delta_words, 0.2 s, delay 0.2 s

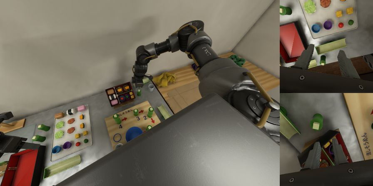R -26 583 452, -15 99 -1, 19 1 -98, 26. L -475 456 42, 0 100 0, 99 0 -10, 54. Base. Camera 712, 0 82 57, 100 0 0

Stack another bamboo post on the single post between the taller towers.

R right 8 down 15 away 15 cw 3 open 28 L right 0 B500500500
